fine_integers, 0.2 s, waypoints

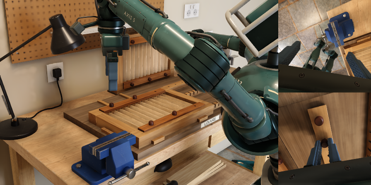R 397 -663 78, 0 0 -100, -91 42 0, 16. L 420 318 347, 0 0 -100, 50 -87 0, 110. Base. Camera 62 1058 621, 33 -87 -36, -93 -36 2
39659,-66297,7838,-16901,26461,54,1649,42026,31758,34678,-30336,-8089,-61,11000,0,0,0

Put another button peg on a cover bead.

39658,-66297,9138,-16904,26458,46,28,42025,31759,34676,-30336,-8090,-61,11000,8,11,1
